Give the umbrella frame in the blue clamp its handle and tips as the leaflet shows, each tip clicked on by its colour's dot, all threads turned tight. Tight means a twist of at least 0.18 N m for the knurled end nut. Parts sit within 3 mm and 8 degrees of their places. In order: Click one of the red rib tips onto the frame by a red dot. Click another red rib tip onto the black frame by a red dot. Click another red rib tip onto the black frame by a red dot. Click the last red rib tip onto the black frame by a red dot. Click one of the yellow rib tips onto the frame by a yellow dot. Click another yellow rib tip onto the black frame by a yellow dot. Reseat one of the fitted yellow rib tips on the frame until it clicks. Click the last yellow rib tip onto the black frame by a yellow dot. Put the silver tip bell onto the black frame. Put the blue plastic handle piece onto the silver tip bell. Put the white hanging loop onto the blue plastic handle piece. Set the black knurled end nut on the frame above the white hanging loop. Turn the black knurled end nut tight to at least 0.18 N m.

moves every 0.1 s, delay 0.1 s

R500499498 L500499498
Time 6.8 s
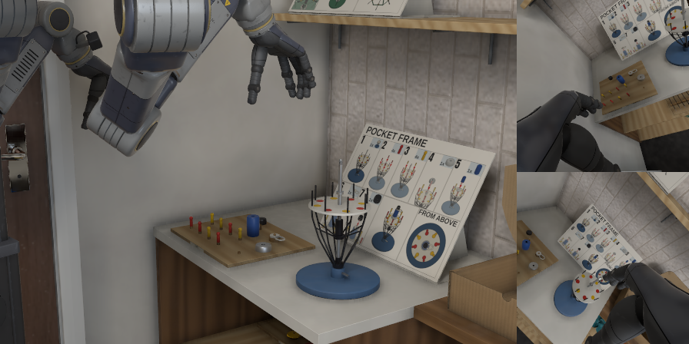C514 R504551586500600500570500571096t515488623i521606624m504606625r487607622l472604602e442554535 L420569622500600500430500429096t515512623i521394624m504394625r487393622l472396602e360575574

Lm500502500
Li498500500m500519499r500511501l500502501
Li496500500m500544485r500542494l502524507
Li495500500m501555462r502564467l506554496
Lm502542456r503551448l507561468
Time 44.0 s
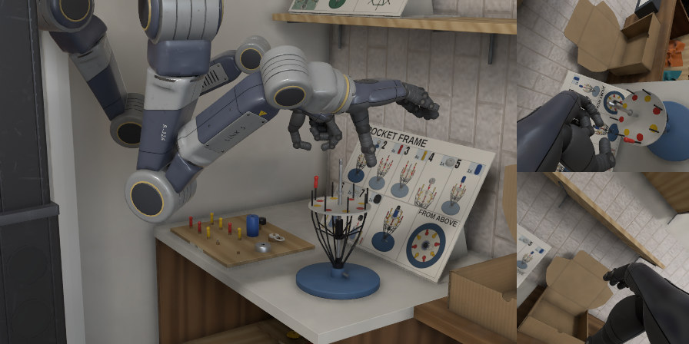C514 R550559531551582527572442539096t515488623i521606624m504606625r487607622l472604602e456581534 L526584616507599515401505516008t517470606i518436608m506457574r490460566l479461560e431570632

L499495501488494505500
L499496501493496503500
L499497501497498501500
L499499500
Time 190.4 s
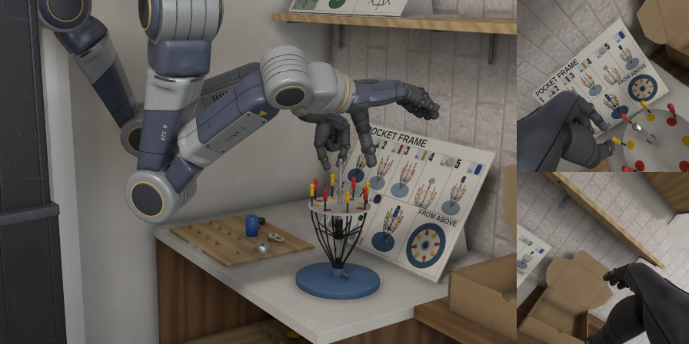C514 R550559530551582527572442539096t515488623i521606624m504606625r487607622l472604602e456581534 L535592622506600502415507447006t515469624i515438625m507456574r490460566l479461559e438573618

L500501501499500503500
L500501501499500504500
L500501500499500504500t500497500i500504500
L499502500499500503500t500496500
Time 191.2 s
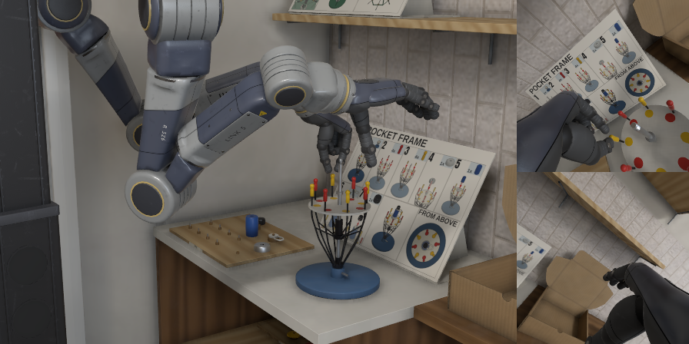C514 R550559530551582527572442539096t515488623i521606624m504606625r487607622l472604602e456581534 L536594622500600500415500447000t515463624i516444626m507456574r490460566l479461559e440572618

L499503500t500496501i501505500
L499503500t500496500
L498504500t500495500
L498505500t501493497i501507497
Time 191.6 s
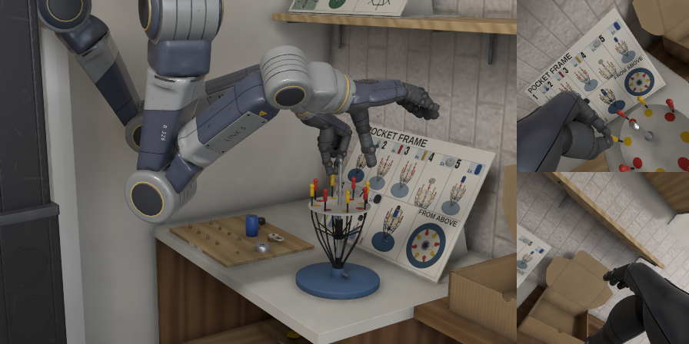C514 R550559530551582527572442539096t515488623i521606624m504606625r487607622l472604602e456581534 L536595622500600500415500447000t515460625i517448626m507456574r490460566l479461559e440572618

L498507500t501493497i501508497m500500499r500500499l500500499
L499510500m500500498r500500498l500500498
L498511500r500500497
L498509500m500500498
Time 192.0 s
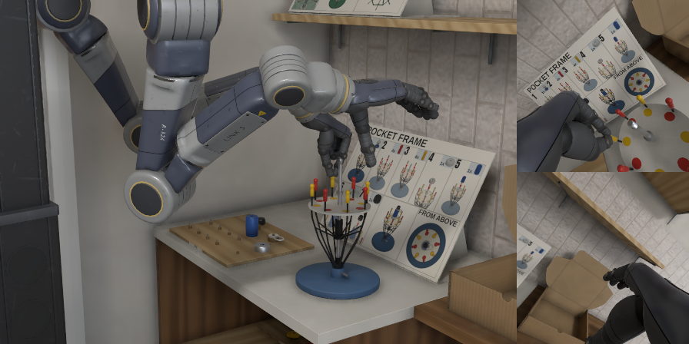C514 R549559530551582527572442539096t515488623i521606624m504606625r487607622l472604602e456581534 L536597622501600501415501448000t514460624i517449625m507456572r490460564l478461558e439572618

hold
hold
L498498500
L498486500
L498471500l501499499
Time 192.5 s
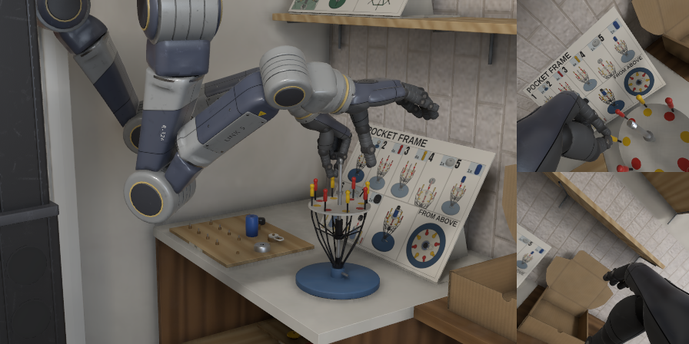C514 R550560530551582527572442539096t515488623i521606624m504606625r487607622l472604602e456582534 L536596622500600500415500447000t515459623i517450625m507456571r490460563l478461557e440572618

L498459499t501493498i501507497m500500499
L498463499t501492498i501508497r500499499e514487508
L499473499t502490497i502510496m500500499l500500499
L499486500t502489496i502511496m500500499r500500499
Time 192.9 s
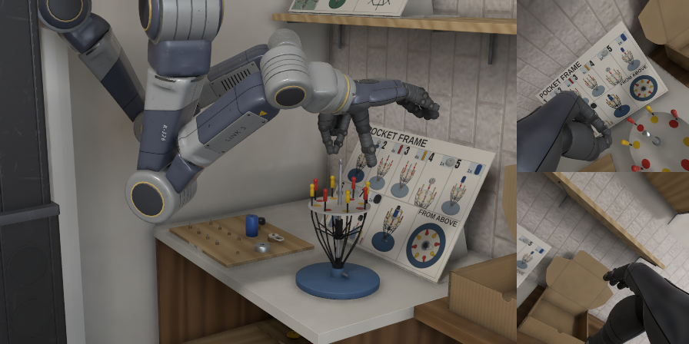C514 R550559530551582527572442539096t515488623i521606624m504606625r487607622l472604602e456581534 L535581622500600500415500447000t514459624i517449625m507456570r490459562l479460557e445567621

Lt502488496i502513495m500500499r500500499l500500499
Lt502487495i502514494m500500499r500500499
L499499500t502495499i501506498m500500497r500500497l501499498
Lt502498499i501503499r500500498l500500498
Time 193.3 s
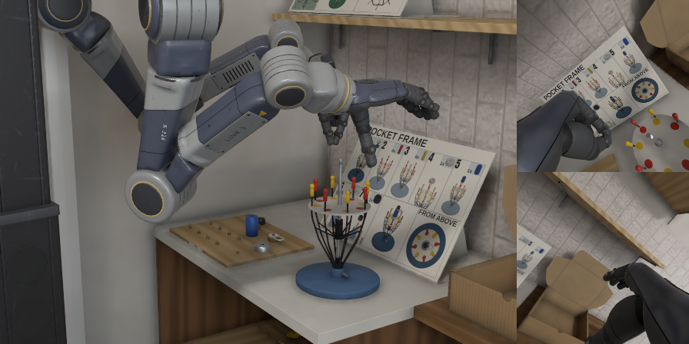C514 R550559531551582527572443539096t515488623i521606624m504606625r487607622l472604602e456581534 L536579622500600500415500447000t513459624i517450625m507456569r490459561l479460556e446567621

Lt501504501i500494502m500501502r500500498l500500498
Lt501519503i500476504m499500521r499500500
Lt499535502i502462502m498476549r500500502l501500502
Lt501540500i506454497m499451553r500500504l501501504
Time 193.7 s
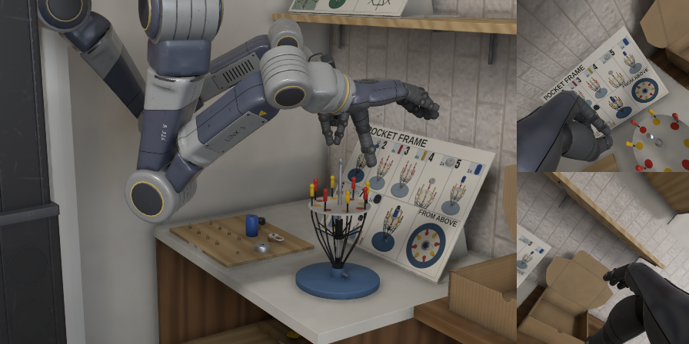C514 R550559530551582527572442539096t515488623i521606624m504606625r487607622l472604602e456581534 L536579622500600500415500447019t514476627i517428629m506456591r490459560l479460554e446567621

Lt501533497m501440534l500501503
Lt501520497i505481496
Lt500511497i502494498m501479500r500500502l500500502
hold
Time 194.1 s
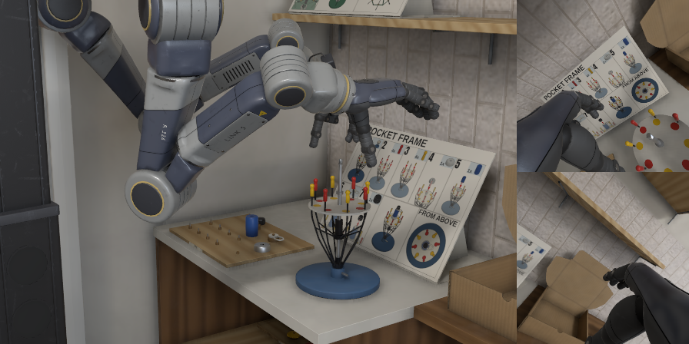C514 R550559530551582527572442539096t515488623i521606624m504606625r487607622l472604602e456581534 L536579622500600500415500447096t515509624i523395624m506398626r490459563l478461557e446567621

Lr500500502
Lr500500502l500500501
Li500501501
hold
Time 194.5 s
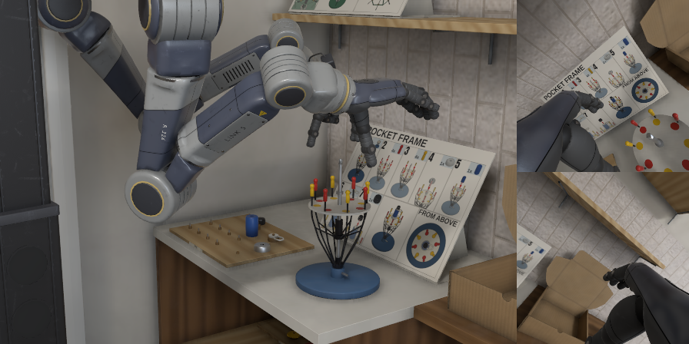C514 R550559530551582527572442539096t515488623i521606624m504606625r487607622l472604602e456581534 L536579622500600500415500447096t515512623i523395624m506394625r490459566l478461559e446567621

L497498501t500490501i500510501m500505500
L493494505t500483502i500514501m500512500
L485491511t500484501i500512500m500512500
L473493521t500487500i501511500m500512500
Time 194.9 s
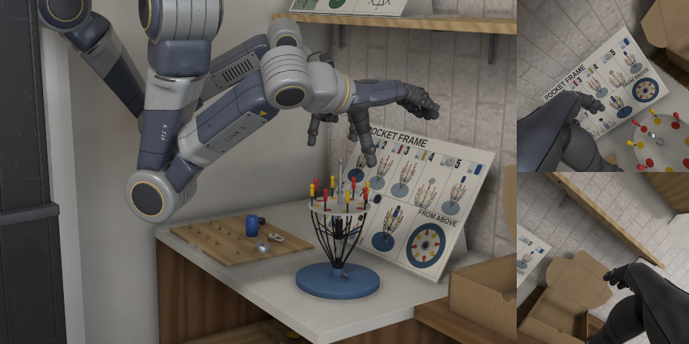C514 R550559530551582527572442539096t515488623i521606624m504606625r487607622l472604602e456581534 L534577624500600500415500447080t515500624i523407626m506402625r490459566l478461559e445567622

L463501529t500488500i500511500m500512500
L461514531t500494500i500510500m500512500
L464527529t500495500i500504500m500506500
L470538523i500503500m500505500
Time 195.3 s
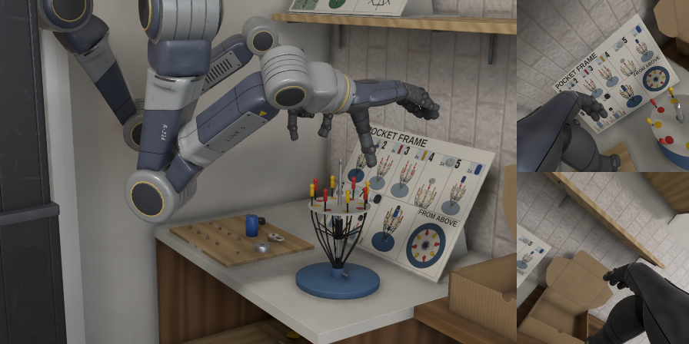C514 R549559531551582527572442539096t515488623i521606624m504606625r487607622l472604602e456581534 L518583638500600500415500447054t515487624i523419626m506417625r490459566l478461559e431575622

L476545518t500497500i500502500m500502500
L480548516t501487498i500508499m500507498r500500498l501500498
L481549515t500496500i500503500m500502500r500501500l501500500
L481550514t500503500i500498500
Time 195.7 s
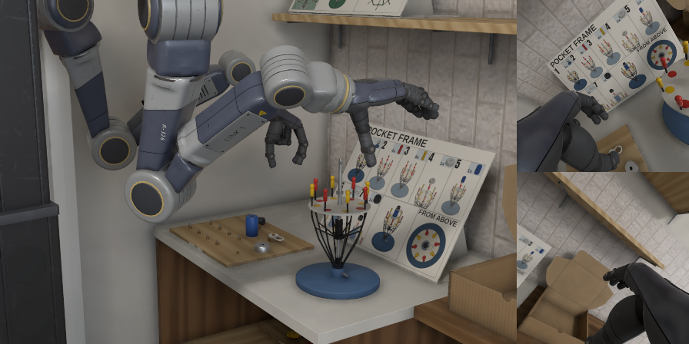C514 R550559531551582527572442539096t515488623i521606624m504606625r487607622l472604602e456581534 L509600644500600500415500448042t515480624i524424625m506422624r490459565l479461558e416582614

L481550514r500500501
L482549514i500497500l500500501
L484548512
L488547509
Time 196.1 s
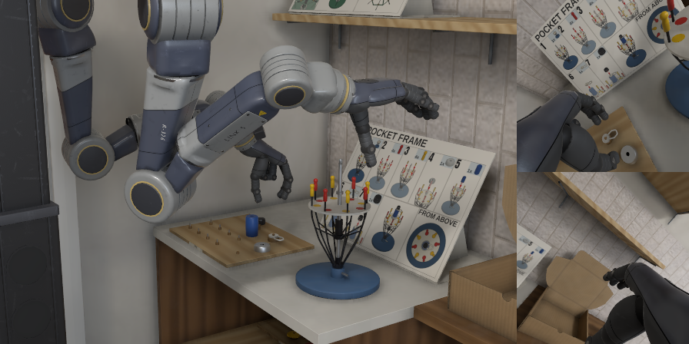C514 R549559531551582527572442539096t515488623i521606624m504606625r487607622l472604602e456581534 L501625651499600500415500448050t515486624i524421625m506421625r490460566l479461559e408584607

L492543506
L496534503
L498523500
L499511499
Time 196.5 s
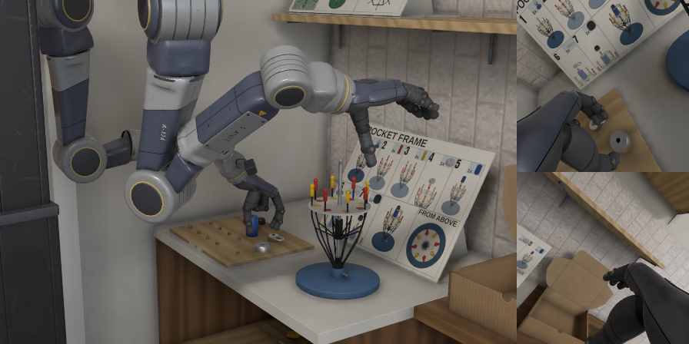C514 R550559531551582527572442539096t515488623i521606624m504606625r487607622l472604602e456581534 L499639653499600500415499448050t515486624i524421625m506421625r490460566l479461560e407584605

hold
hold
hold
hold
L499505500
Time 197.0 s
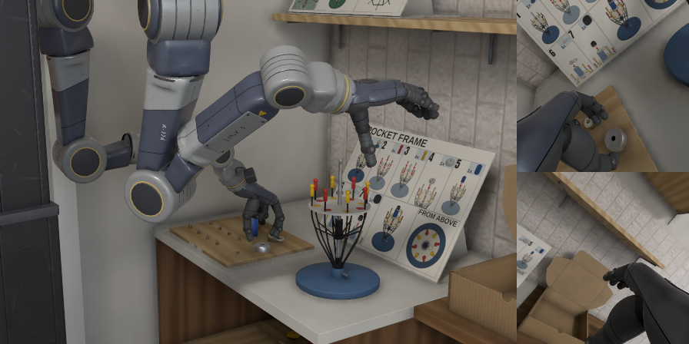C514 R549559531551582527572442539096t515488623i521606624m504606625r487607622l472604602e456581534 L499641653500600500415500448050t515486624i524421625m506421625r490460566l479461560e407584605

L498511500
L498514500
L498513500t500495500i500504500m500504500
L499508500t500494500i500505500m500505500
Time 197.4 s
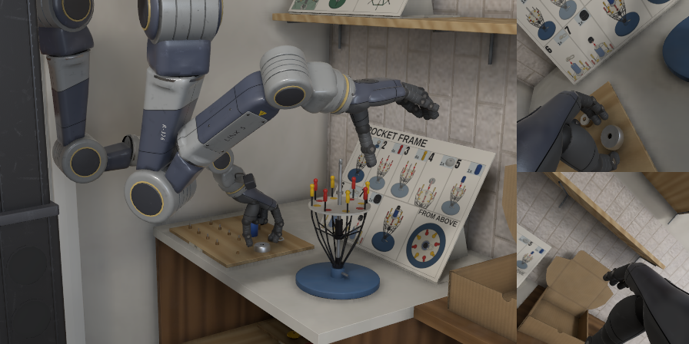C514 R550559531551582527572442539096t515488623i521606624m504606625r487607622l472604602e456581534 L499646653500600500415500448050t515486624i524421625m506421625r490460566l479461560e407584605

L500503499i500505500m500505500
Lt500496500i500505500m500505500
Lt500496500i500505500m500505500
Li500505500m500505500
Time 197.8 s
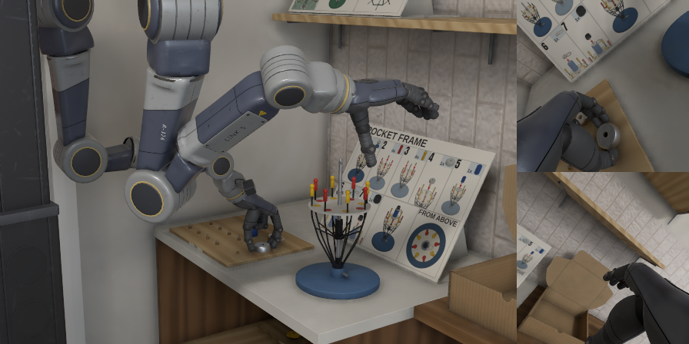C514 R550559531551582527572442539096t515488623i521606624m504606625r487607622l472604602e456581534 L499648653500600500415500448036t515479624i524428625m506428625r490460566l479461560e407584606

Lt500496500i500505500m500505500
Lt500498500i500501500m500501500
L499498500t501491498i500503499m500503498r500500498l500500498
L499491500t501485496i499506498m500506497r500500497
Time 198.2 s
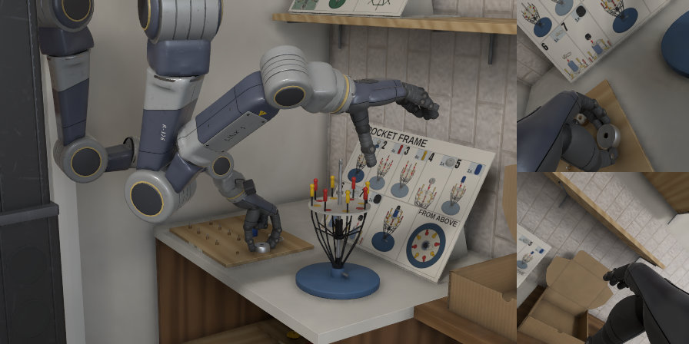C514 R550559531551582527572442539096t515488623i521606624m504606625r487607622l472604602e456581534 L499648653500600500415500448034t515479625i524430626m506430626r490460566l479461560e407584606

L499482500t501484496i499507498l501500497
L499470499500499500500t501485497i499508498m500508498r500500497
L501461498500498500500r500500497l501499497
L506455493500497500500
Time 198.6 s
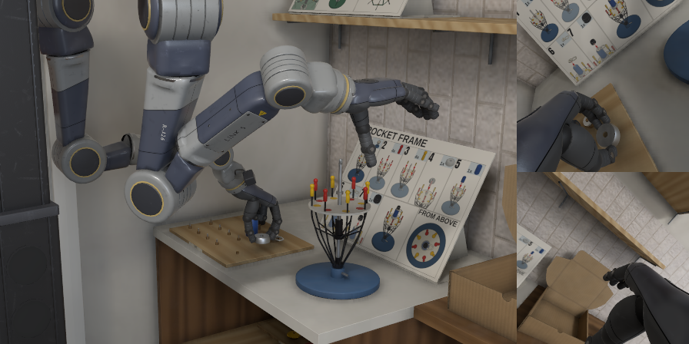C514 R549559531551582527572442539096t515488623i521606624m504606625r487607622l472604602e456581534 L499636653500600500416500446032t515477624i524430625m506431625r490460562l479461556e406584605

L511453487500496500500r500500497l500500498
L515453481500495500500r500500497l500500498
L517455479500494500500e515497516
L519457478500494500500r499499497l500499498
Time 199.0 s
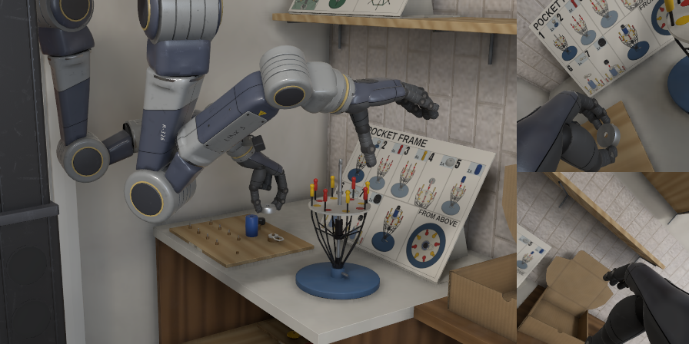C514 R550559531551582527572442539096t515488623i521606624m504606625r487607622l472604602e456582534 L505616646500600501420500440032t515477624i524430625m506431625r491460559l479460553e411584609

L519457477500494500500
L519456476500494500500
L519457477500494500500r500499499l500499499
L520457477499495500500
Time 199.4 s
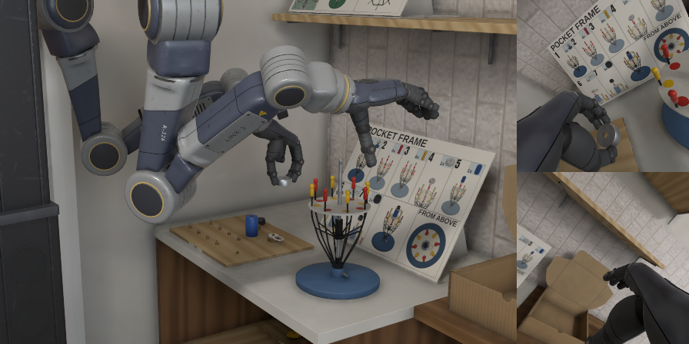C514 R550559531551582527572442539096t515488623i521606624m504606625r487607622l472604602e456582533 L512599637500600501425501434032t515477624i524430625m506431625r490459557l479459552e423580615

L520458476499495501500
L522461474500494501500r500498499
L524466471500494500500
L528475466500494500500
